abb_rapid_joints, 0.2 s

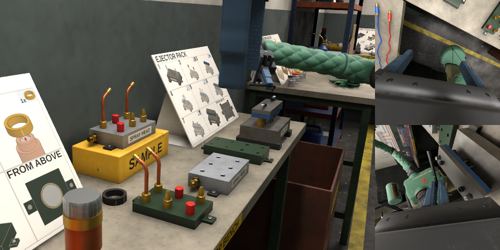R joints 116 87 -107 109 -22 94 5, 541 -456 177, -34 83 -44, 21 -39 -90, 6. L joints 148 73 -109 115 -59 116 -133, 514 451 351, 0 0 -100, 0 -100 0, 110. Torso joints 506. Camera 465 835 403, 25 -93 -28, -96 -27 4
T_ROB_R: MoveAbsJ [116.2,86.6,-106.6,108.8,-21.6,93.7,4.7], vmax, fine, tool0;
T_ROB_R: g_MoveTo 5.6;
T_ROB_L: MoveAbsJ [147.7,73.4,-108.9,115.4,-58.6,115.6,-133.5], vmax, fine, tool0;
T_ROB_L: g_MoveTo 110.0;
Set_torso [506.1];

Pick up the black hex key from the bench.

T_ROB_R: MoveAbsJ [117.3,86.0,-104.8,110.9,-29.7,94.2,7.3], vmax, fine, tool0;
T_ROB_R: g_MoveTo 0.0;
